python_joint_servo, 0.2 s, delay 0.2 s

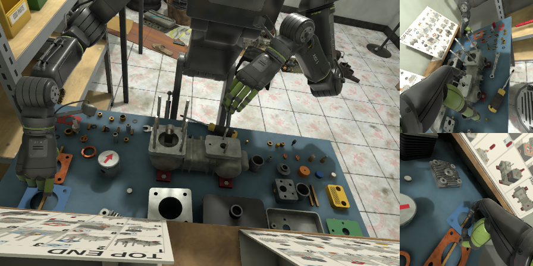R joints 28 40 -17 71 47 -56 -17, 566 -417 49, 1 -11 -99, 97 24 -2, 17, tips 16 24 106, 17 69 107, 6 43 74, -10 40 66, -21 39 60. L joints 29 26 -41 139 40 -97 18, 329 41 200, 0 0 -100, -64 77 0, 96, tips 15 12 123, 21 -106 124, 4 -106 125, -13 -107 122, -28 -104 102. Torso joints 458. Base. Camera 892 -154 662, -66 13 -74, -1 98 18
right.servo_j([0.484, 0.702, -0.291, 1.245, 0.814, -0.984, -0.302])
right.gripper.move(0.017)
right.move_thumb(0.016, 0.024, 0.106)
right.move_index(0.017, 0.069, 0.107)
right.move_middle(0.006, 0.043, 0.074)
right.move_ring(-0.010, 0.040, 0.066)
right.move_little(-0.021, 0.039, 0.060)
left.servo_j([0.505, 0.451, -0.715, 2.418, 0.697, -1.690, 0.310])
left.gripper.move(0.096)
left.move_thumb(0.015, 0.012, 0.123)
left.move_index(0.021, -0.106, 0.124)
left.move_middle(0.004, -0.106, 0.125)
left.move_ring(-0.013, -0.107, 0.122)
left.move_little(-0.028, -0.104, 0.102)
torso.move(0.458)
base.move(0.000, 0.000, 0.000)

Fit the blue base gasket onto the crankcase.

right.servo_j([0.697, 0.518, -0.339, 0.844, 0.549, -0.816, -0.149])
right.gripper.move(0.018)
right.move_thumb(0.017, 0.024, 0.107)
right.move_index(0.017, 0.070, 0.108)
left.servo_j([0.505, 0.450, -0.715, 2.419, 0.697, -1.690, 0.311])
